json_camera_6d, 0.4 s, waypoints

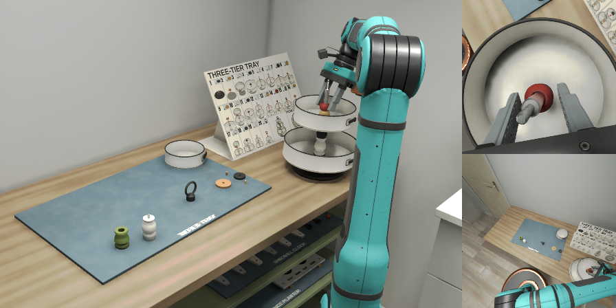R 288 -150 1556, -39 90 20, -50 -39 77, 45. Camera 1497, 4 -90 -43
{"arm": {"position": [0.288, -0.150, 1.556], "rotation": [-0.775, -0.201, -0.600, -0.498, -0.391, 0.774], "gripper": 0.045}}

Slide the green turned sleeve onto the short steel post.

{"arm": {"position": [0.288, -0.168, 1.546], "rotation": [-0.776, -0.205, -0.596, -0.492, -0.394, 0.776], "gripper": 0.045}}
